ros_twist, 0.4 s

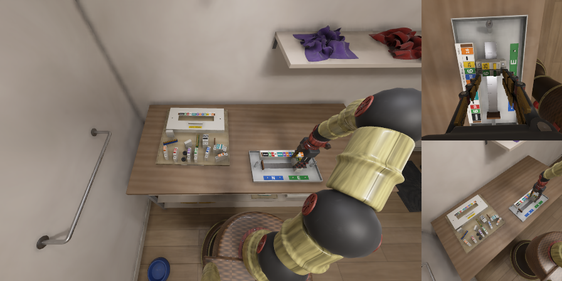R 498 -263 907, 0 0 -100, -100 -9 0, 56. Base. Camera 47 194 1759, 54 4 -84, 8 -100 0

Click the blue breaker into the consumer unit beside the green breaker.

twist: {linear: {x: 0.002, y: 0.012, z: 0.021}, angular: {x: 0.00, y: 0.00, z: 0.00}}
gripper: {position: 0.056}
cmd_vel: {linear: {x: 0.000, y: 0.000}, angular: {z: 0.000}}
